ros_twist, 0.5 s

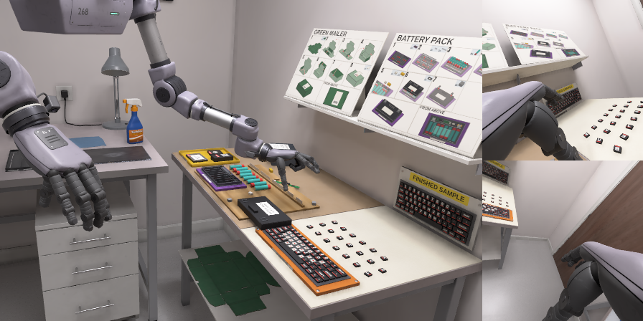R 419 -479 298, 0 0 -100, 100 0 0, 96, tips 15 -12 123, 26 105 124, 5 106 125, -16 106 122, -40 102 103. L 612 304 125, 65 -16 -75, -75 -27 -60, 96, tips 15 12 123, 26 -105 124, 5 -106 125, -11 -40 67, -27 -38 60. Base. Camera 879 -928 593, -35 88 -32, 92 38 6

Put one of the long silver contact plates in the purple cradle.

right_twist: {linear: {x: 0.000, y: 0.000, z: 0.000}, angular: {x: 0.00, y: 0.00, z: 0.00}}
right_gripper: {position: 0.096}
right_thumb: {thumb_x: 0.000, thumb_y: 0.000, thumb_z: 0.000}
right_index: {index_x: 0.000, index_y: 0.000, index_z: 0.000}
right_middle: {middle_x: 0.000, middle_y: 0.000, middle_z: 0.000}
right_ring: {ring_x: 0.000, ring_y: 0.000, ring_z: 0.000}
right_little: {little_x: 0.000, little_y: 0.000, little_z: 0.000}
left_twist: {linear: {x: -0.162, y: 0.144, z: -0.028}, angular: {x: -0.19, y: 0.54, z: -0.20}}
left_gripper: {position: 0.096}
left_thumb: {thumb_x: 0.000, thumb_y: 0.000, thumb_z: 0.000}
left_index: {index_x: 0.000, index_y: 0.000, index_z: 0.000}
left_middle: {middle_x: 0.000, middle_y: 0.000, middle_z: 0.000}
left_ring: {ring_x: 0.000, ring_y: 0.000, ring_z: 0.000}
left_little: {little_x: 0.000, little_y: 0.000, little_z: 0.000}
cmd_vel: {linear: {x: 0.000, y: 0.000}, angular: {z: 0.000}}
